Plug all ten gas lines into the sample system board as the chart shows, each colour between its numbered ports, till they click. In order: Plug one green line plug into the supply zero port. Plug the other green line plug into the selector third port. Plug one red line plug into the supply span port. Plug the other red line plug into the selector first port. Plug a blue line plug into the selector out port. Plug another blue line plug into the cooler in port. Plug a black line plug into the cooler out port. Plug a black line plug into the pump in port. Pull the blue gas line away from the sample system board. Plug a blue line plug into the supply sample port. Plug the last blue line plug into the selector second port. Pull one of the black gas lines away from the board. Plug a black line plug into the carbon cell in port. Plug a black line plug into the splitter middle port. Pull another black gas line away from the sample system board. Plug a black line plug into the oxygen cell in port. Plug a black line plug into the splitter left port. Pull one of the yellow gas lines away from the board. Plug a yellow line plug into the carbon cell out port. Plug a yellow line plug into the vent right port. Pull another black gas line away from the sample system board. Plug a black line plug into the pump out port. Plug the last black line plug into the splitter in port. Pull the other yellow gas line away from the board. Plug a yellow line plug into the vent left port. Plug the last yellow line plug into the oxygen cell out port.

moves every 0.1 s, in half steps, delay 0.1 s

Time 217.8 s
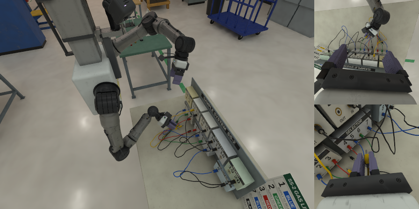C548 R519716385580547462457500409015e428724348 L517633403472592471492528596094e488590488

R523458572502464499500
R523456572502464499500
R523462572500462500500
R525472576500462500500
R524482578500462500500
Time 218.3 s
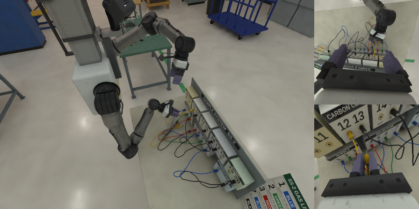C548 R526706405588547491490500400015e441725351 L517633403473592471492528596094e488590488

R524492583500462500500
R526500582500462500500
R527508579501464502500
R528510562501474502500
R531512538
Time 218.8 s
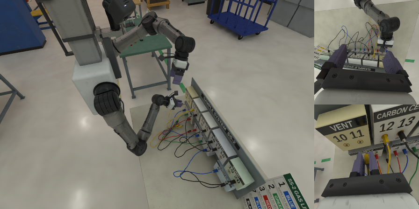C548 R533705426586547520523500403015e455723354 L517633403473592471492528596094e488590488

R525510516500496500500
hold
hold
hold
R503500501
R516500505e506500510
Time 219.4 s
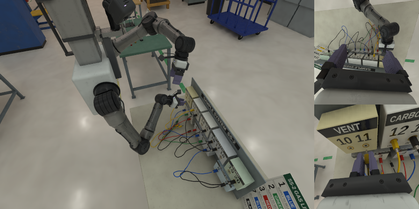C548 R537706429585547523526500404015e460722356 L517633403472592471492528596094e488590488

R531500510
R531500510
R525498507
R521498504
R526496506
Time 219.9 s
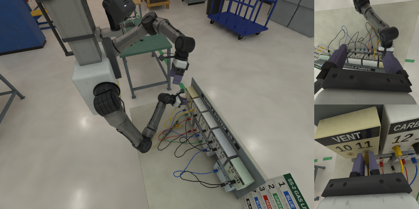C548 R542706430585547523526500404015e464721358 L516633403472592471492528596094e488591488

R526494506
R529494507
R525492504
R525492504
R518494504
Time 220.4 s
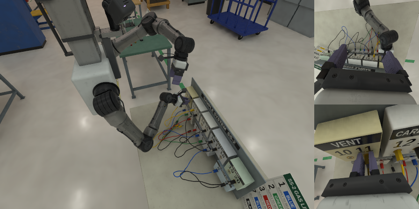C548 R545706431584549523526500404015e467720359 L516634403472591471492528596094e488591488

R510496501
hold
hold
R510496501
hold
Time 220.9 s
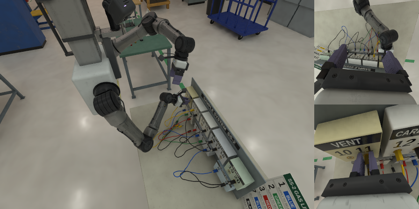C548 R545706431584548523526500404015e466720359 L516633403472592471492528596094e488591488

R510498501502500496510
R504498500502500496504
R500498500501502497507
hold
R495500498
R489488497500500500504
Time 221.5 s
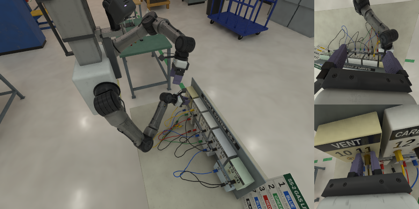C548 R545706431585547523526500403022e466720359 L517633404472592471492528596094e488591488

R483474494e494502501
R471472482e485504490
R461482464e474506471
R450506441e455508441
R444528426e435506415
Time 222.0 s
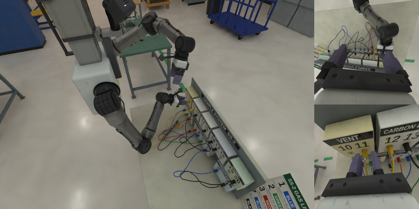C548 R537701426585547523526500403025e463721356 L517633404472592471492528596094e488590488

R440546419e423500401
R441554421e417490398
R442558422e413482400
R443558424e412472403
R443560424e414464406
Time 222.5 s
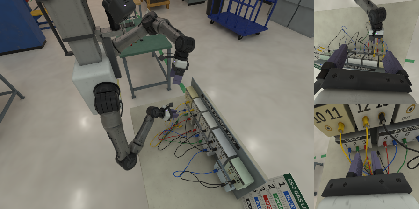C548 R521714405585547523526500403025e442720332 L517633403472592471492528596094e488590488

R444558421e416454412
R444558421
R443558424
R443560424
R442560422
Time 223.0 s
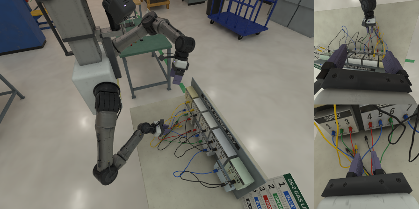C548 R506729385585547523526500403025e420707310 L517633403472592471492528596094e488590488

R442560422
R443560424e413450485
R453560433
R462560446500500500500
R485552469
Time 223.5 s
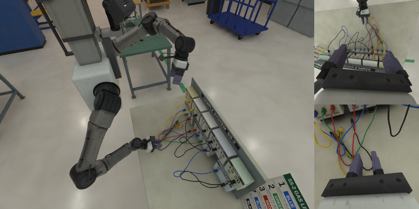C548 R491745366585547523526500403025e398693303 L516633403472592471492528596094e488591488

R501540490
R507522501
R503508501
hold
hold
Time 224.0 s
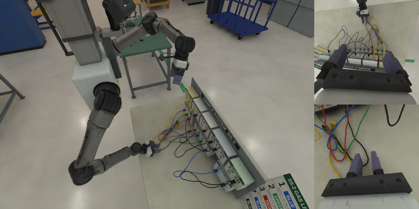C548 R491753363585547523526500403025e394694308 L517633403472592471492528596094e488590488

R506506503
R514514504
R518518504
R516518505
R509516504
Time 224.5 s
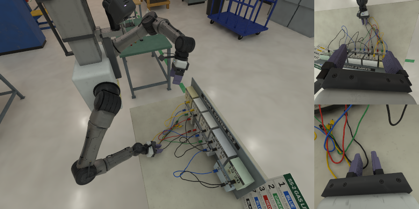C548 R494755364585547523526500403025e396697309 L517633403473592471492528596094e488590488

R503510501
hold
hold
R500500500500500500497
hold
hold
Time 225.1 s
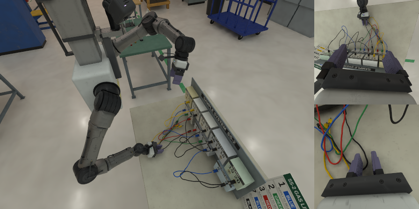C548 R494757364585547523526500403025e397698310 L517633403472592471492528596094e488590488

hold
R500500500500500500497
hold
R500500500500500500497
hold
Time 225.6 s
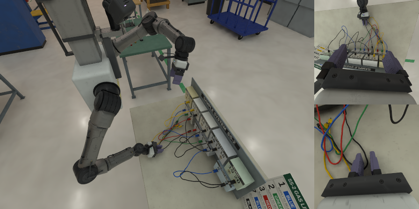C548 R494757364585547523526500403016e397698310 L517633403472592471492528596094e488590488

R500500500500500500497
hold
R500500500500500500497
hold
R500500500500500500497
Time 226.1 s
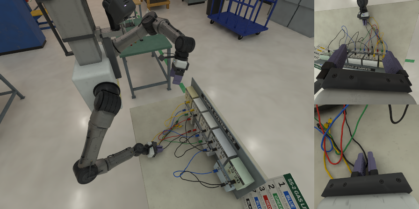C548 R494757364585547523526500403010e397698310 L517633403472592471492528596094e488590488

hold
R500500500500500500497
hold
hold
hold
R492490491500496500500
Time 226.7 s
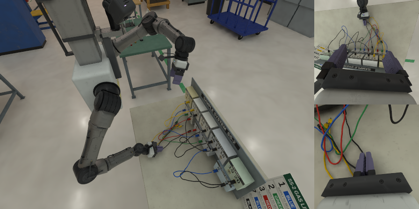C548 R495757364585547523526500403003e397698310 L517633403472592471492528596094e488590488

R484482479500494500509
R473484465500492500500
R465488458500490500500
R461494456500488500500
R462494453500488500509
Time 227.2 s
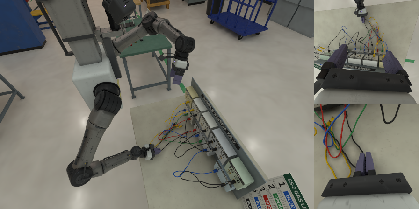C548 R489754358584547528532500405004e392691306 L517633404472592471492528596094e488590488

R462496453502488499500
R462496453500488500500
R460496454499490498500
R463494452499490498500e454486540
R462498453500488500500
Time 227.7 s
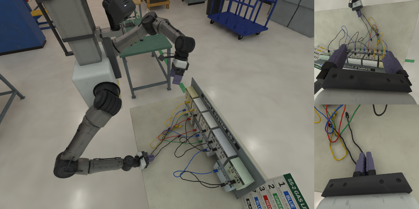C548 R479752346580547537542500409004e375685316 L517633403472592471492528596094e488590488

R464498449500488500500
R464498449500488500500
R465500451500488500500
R466502448500490500500
R466502448500490500500
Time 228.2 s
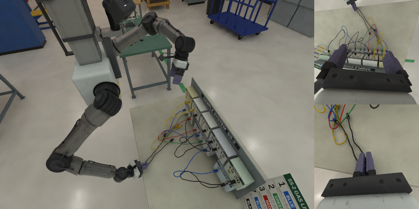C548 R469752333576547546552500414004e369681319 L517633404472592471492528596094e488590488

R466504448500488500500
R468504447500488500500
R468504447500488500500
R467506450500488500500
R469506449500488500500
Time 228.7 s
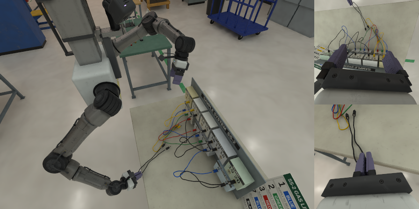C548 R459753319571546553560500420004e368679317 L517633403472592471492528596094e488590488

R469504446498488501500
R468504447498488501500e508506493
R469504449500490500500e507520508
R473506460500492500500e509524511
R479504468500492500518e510514501
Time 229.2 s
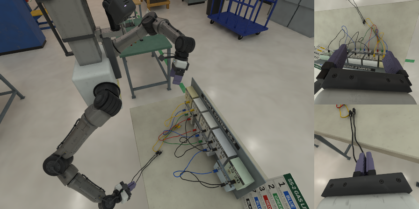C548 R450754305565547560568500427004e370679315 L517633403472592471492528596094e488591488

R489502481
hold
hold
hold
hold
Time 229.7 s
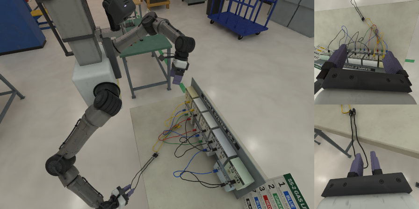C548 R447755301563547563571500429022e372681315 L517633404472592471492528596094e488591488

hold
hold
hold
hold
hold
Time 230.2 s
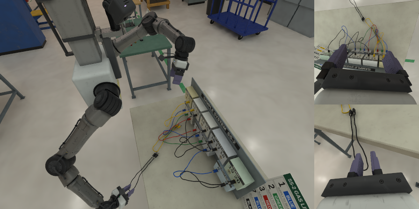C548 R448755301563547562571500429022e372681315 L517633403472592471492528596094e488591488

hold
hold
R500486500e494500510
R501472502e487502521
R508460514e482508533
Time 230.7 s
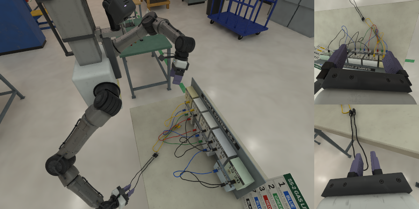C548 R448754301563547562571500429022e371681316 L517633403472592471492528596094e488590488

R519458529500498500494e482518545
R535472554e490536556
R549492574e499538551
R556500586e505530536
R556500586500498500500e507522524
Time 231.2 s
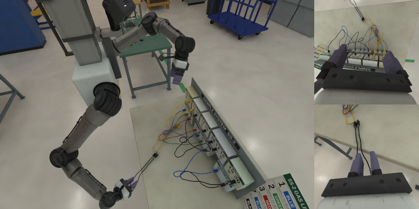C548 R455746311562547563571500430016e368687327 L517633404472592471492528596094e488591488

R556500586
R557502587500498500500
R557502587
R556502586502498499500
R552506579
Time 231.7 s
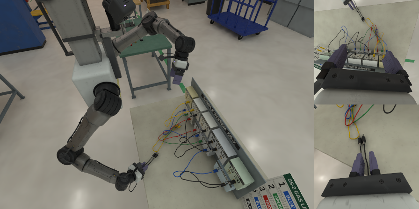C548 R470746334561547564572500431016e372694333 L517633404472592471492528596094e488590488

R546514568500498500500
R530522545
R515526522
R504518507
hold
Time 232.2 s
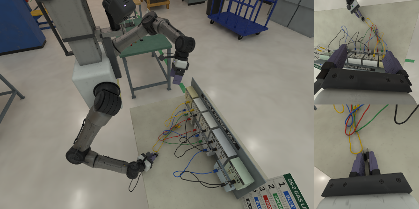C548 R480751349560547565573500432016e378701336 L517633404473592471492528596094e488590488

hold
hold
R507502505493506508500e500502504
R513504511487510517500e500502504
R519504517482514522500
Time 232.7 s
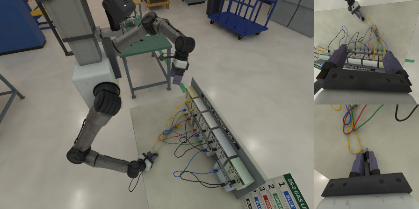C548 R481752350560551562571501430016e378701336 L516633403472592471492528596094e488590488

R519504517479516524500
R520504519479518524500
R520504519480518525500
R520504519480518525500
R519504517478516526500
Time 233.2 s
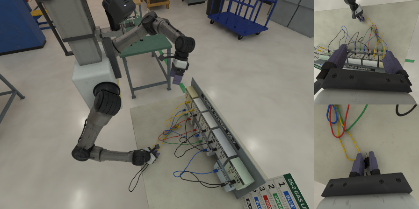C548 R487753354554573542560502420016e381705342 L517633404472592471492528596094e488590488

R519506517480516525500
R518508515482514522500
R514520513489510513500
R508528507
R504522502
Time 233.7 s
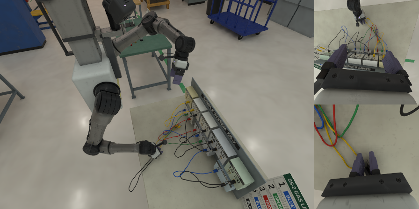C548 R491756358543587525549500413016e389713353 L517633404473592471492528596094e488590488

R500510500
R500504500
hold
hold
R500500500500500500484
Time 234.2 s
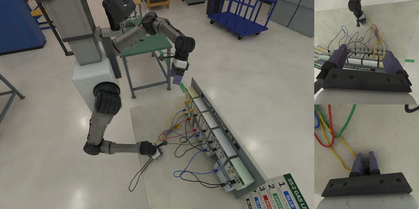C548 R491759358543587525549500413016e390713354 L517633403472592471492528596094e488590488

hold
hold
hold
hold
hold
hold
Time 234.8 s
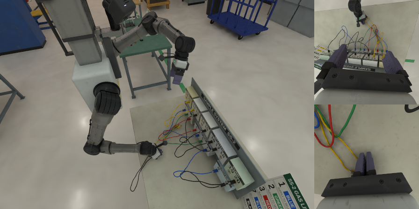C548 R491759358543587525549500413004e390713354 L517633403472592471492528596094e488590488

hold
R502500499
R509498492
R518498483
R525498479
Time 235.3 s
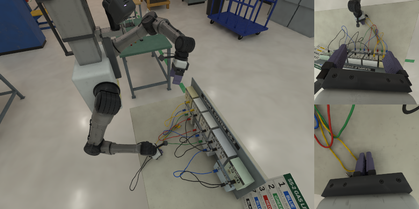C548 R492758357543587525549500413004e391714353 L516633404472592471492528596094e488590488

R523500480500500500512
R514500488
hold
hold
R500498500499500498512
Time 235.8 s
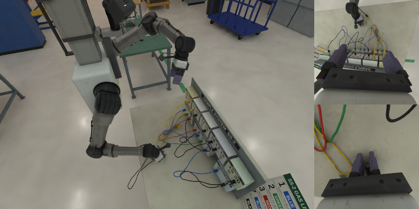C548 R496758354543587525549501413016e395715349 L517633403472592471492528596094e488590488

R500486500
R497476499502498499500
R493476495508492491500e484490484
R488484486515486482500
R479492480519484477500
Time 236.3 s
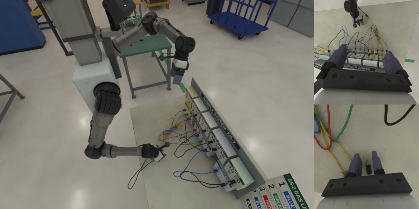C548 R495754353547583530553501415028e393714348 L517633404473592471492528596094e488590488

R478494478520484475500
R478496478520484475500
R476496479520484475500
R475496477520484475500
R475496477521484476500
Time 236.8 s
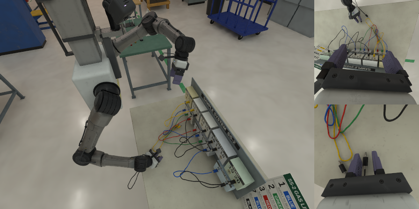C548 R489753348557564551565502424028e384706336 L517633403472592471492528596094e488590488

R479496480519484477500
R484496484516488479500
R491496492509492488500
R496498498
R500500500
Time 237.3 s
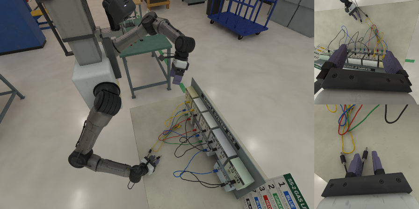C548 R485752344560547564573499432028e382702331 L516633404472592471492528596094e488591488

hold
hold
hold
R500500509502512499500
R501500518502526499500
R502508524501534502500
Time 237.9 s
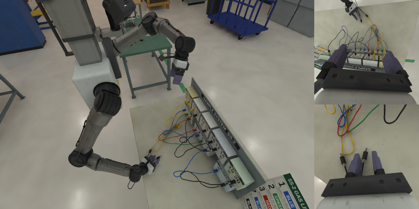C548 R485752345564546561569500428028e381702333 L517633403473592471492528596094e488590488

R508514518500534500500
R513520511500526500500
R513524506500518500500
R509518504500510500500
R503510501
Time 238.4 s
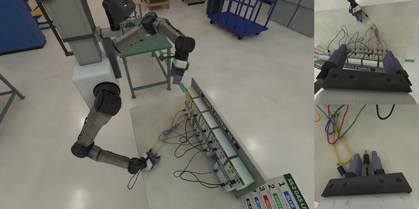C548 R488756348576546545550500414028e378705346 L517633403472592471492528596094e488590488

hold
hold
R500500500500500500472
hold
hold
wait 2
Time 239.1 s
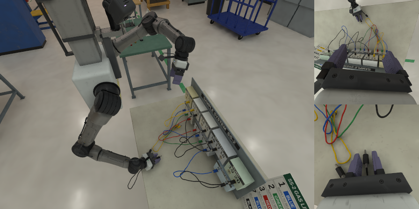C548 R488757348577547544550500413028e379705348 L517633403472592471492528596094e488590488

hold
hold
hold
R500498500e499502507
R499484498
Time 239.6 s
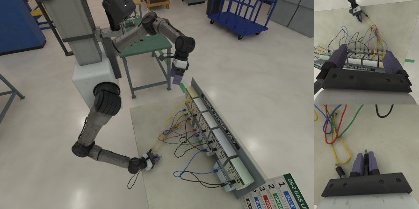C548 R488757348577547544550500413015e379705348 L517633403472592471492528596094e488590488

R498466492
R503448469500502500500
R511436443500504500500
R521432424500506500500
R525434414500506500500
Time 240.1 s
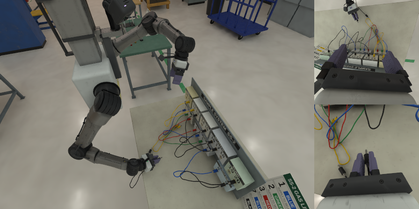C548 R489745340577547543548500412015e377703343 L517633403472592471492528596094e488591488

R528436413500508500500
R528438413499508498500e519490445
R530438412499508498500e524490445
R535440416500508500500e531490441
R553444431500506500500
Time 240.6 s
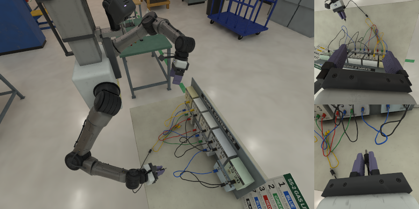C548 R496728317580547537542500409015e381699327 L516633404472592471492528596094e488591488

R572450448500506500500
R587458467500508500500
R592468484500508500500
R594474495499506498500
R596476498499506498500
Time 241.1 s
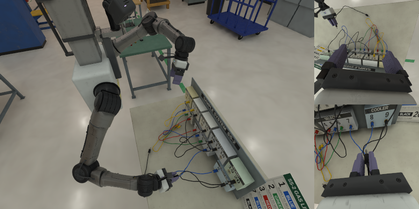C548 R516717306582547533537501407015e397700312 L517633403473592471492528596094e488591488

R597476498500506500500
R596476498500508500500
R595476497500508500500
R596478498500506500500
R596476498498506501500e597502493
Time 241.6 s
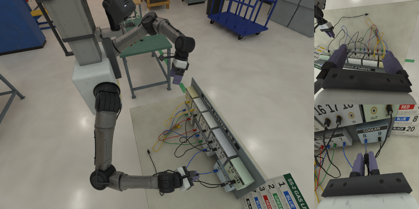C548 R542711305584546528531501405015e420703304 L516633404473592471492528596094e488591488

R596476498498506501500
R594478499500506500500
R587484499500506500500
R566494504
R543504508
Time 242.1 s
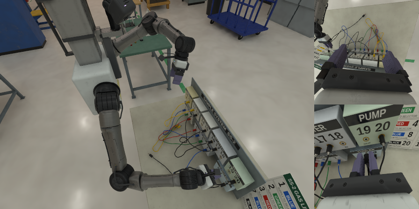C548 R566705304585547523526500404015e446701302 L517633403473592471492528596094e488590488

R519506505
R505502502
R500500500
hold
hold
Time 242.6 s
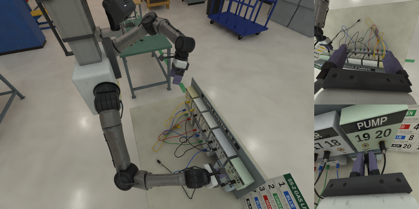C548 R570706305585547523526500403015e451701303 L517633403472592471492528596094e488590488

hold
R516500505
R531500510
R532498512
R524498509
R520498507
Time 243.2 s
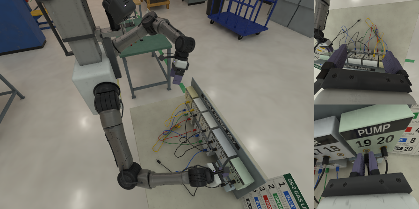C548 R575706306585547523526500403015e456700304 L517633404473592471492528596094e488590488

R523496508
R523494508
R528494509
R528492509
hold
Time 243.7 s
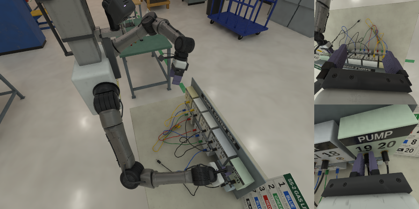C548 R578706307584549523526500403015e460700304 L516633403472592471492528596094e488590488

R514494504
R508496502
R506496503
hold
hold
